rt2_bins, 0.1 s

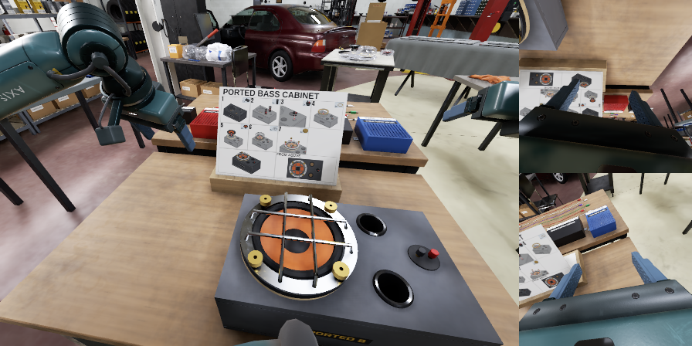R 555 -346 377, 82 -12 -56, -16 -99 -2, 90. L 477 261 327, 47 3 -88, 16 98 11, 90. Base. Head 9 38. Camera 115 13 543, 78 12 -61, 15 -99 0

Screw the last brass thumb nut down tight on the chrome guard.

0 128 128 128 128 128 128 46 129 128 128 128 127 128 47 128 128 128 128 128
